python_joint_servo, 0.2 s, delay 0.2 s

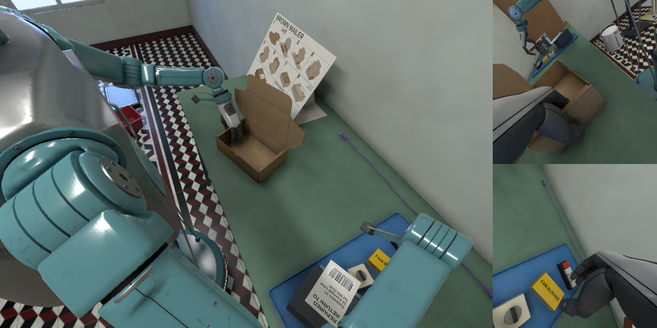R joints 22 59 -13 86 50 -63 0, 487 -524 908, -10 -19 -98, 99 3 -11, 41, tips 15 19 124, 21 75 126, 4 75 125. L joints 44 28 -54 81 75 -67 -56, 454 107 822, 0 5 -100, -1 100 5, 5, tips 16 -40 123, 21 -60 125, 4 -59 123. Torso joints 355. Base. Camera 121 -430 1467, 36 49 -79, 78 -62 -2
right.servo_j([0.379, 1.038, -0.226, 1.508, 0.871, -1.098, -0.008])
right.gripper.move(0.041)
right.move_thumb(0.015, 0.019, 0.124)
right.move_index(0.021, 0.075, 0.126)
right.move_middle(0.004, 0.075, 0.125)
left.servo_j([0.776, 0.492, -0.948, 1.415, 1.306, -1.175, -0.984])
left.gripper.move(0.005)
left.move_thumb(0.016, -0.040, 0.123)
left.move_index(0.021, -0.060, 0.125)
left.move_middle(0.004, -0.059, 0.123)
torso.move(0.355)
base.move(0.000, 0.000, 0.000)

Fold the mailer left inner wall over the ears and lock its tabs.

right.servo_j([0.365, 0.973, -0.259, 1.420, 0.826, -1.007, -0.039])
right.gripper.move(0.066)
right.move_thumb(0.015, 0.006, 0.124)
right.move_index(0.021, 0.087, 0.126)
right.move_middle(0.004, 0.087, 0.125)
left.servo_j([0.784, 0.489, -0.950, 1.401, 1.323, -1.192, -1.026])
left.gripper.move(0.001)
left.move_thumb(0.016, -0.048, 0.120)
left.move_index(0.021, -0.056, 0.123)
left.move_middle(0.004, -0.056, 0.122)
